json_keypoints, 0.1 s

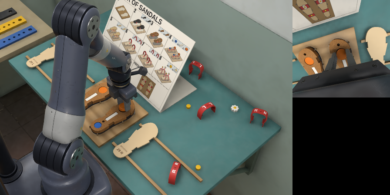R 393 139 55, 5 0 -100, 1 -100 0, 30. Base. Camera -180 -645 1176, 44 50 -75, 76 -65 0
{"arm": {"points": [387.0, 139.1, 175.2, 393.1, 164.5, 55.4, 393.6, 114.1, 55.3]}, "base": [0.0, 0.0, 0.000]}

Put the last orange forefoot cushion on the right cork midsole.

{"arm": {"points": [386.0, 139.7, 172.6, 393.3, 162.3, 52.9, 394.2, 117.6, 52.8]}, "base": [-0.1, -0.1, 0.000]}
